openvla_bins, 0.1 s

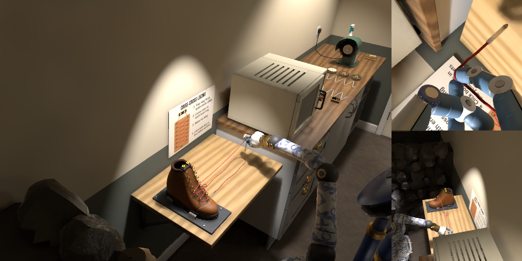R 296 45 1985, -44 -6 90, -73 60 -32, 14, tips 0 27 99, 8 3 147, -8 4 147. Base. Camera 2038, 5 -84 -54

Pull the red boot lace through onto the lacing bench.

128 128 128 128 128 128 20 128 128 129 128 128 128 128 128 128 128 128 128
